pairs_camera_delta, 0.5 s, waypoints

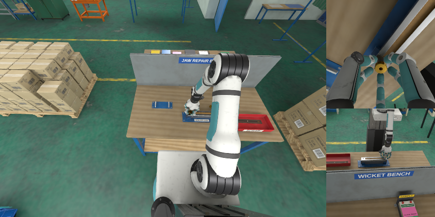R 233 25 1004, 0 56 83, -35 77 -53, 36, tips 0 -26 147, 24 -8 147, 15 21 147, -16 21 146, -25 -8 146. Base. Camera 944, 0 -56 -83

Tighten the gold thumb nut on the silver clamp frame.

position x=+0 y=+1 z=+1 rotation rx=+0.2 ry=+0.7 rz=+1.0 grip=-10 thumb thumb_x=+0 thumb_y=+5 thumb_z=+0 index index_x=-5 index_y=+1 index_z=+0 middle middle_x=-3 middle_y=-5 middle_z=+0 ring ring_x=+2 ring_y=-3 ring_z=+0 little little_x=+4 little_y=+1 little_z=+0 | base forward=+0 left=+0 turn_left=+0.0
